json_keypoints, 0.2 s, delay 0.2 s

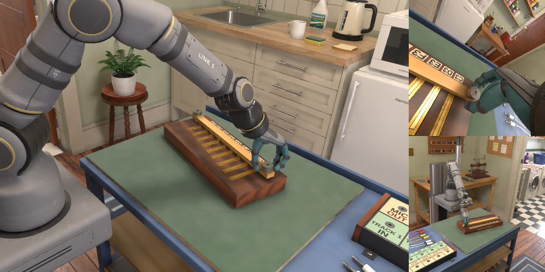R 516 -216 88, -3 0 -100, 87 -50 -2, 34, tips 13 16 105, 20 62 106, 5 63 105. Base. Camera -71 -576 540, 63 60 -49, 71 -70 5
{"arm": {"points": [518.6, -216.8, 207.5, 492.1, -202.9, 88.2, 539.1, -230.0, 86.9], "thumb": [12.6, 15.6, 104.6], "index": [19.5, 62.4, 105.7], "middle": [5.1, 62.6, 105.5]}, "base": [0.0, 0.0, 0.000]}

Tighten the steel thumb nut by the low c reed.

{"arm": {"points": [517.9, -219.1, 211.2, 492.7, -229.3, 91.3, 542.8, -208.4, 91.2], "thumb": [12.2, 14.9, 104.6], "index": [19.5, 62.3, 105.7], "middle": [5.0, 63.2, 105.4]}, "base": [0.0, -0.1, 0.000]}
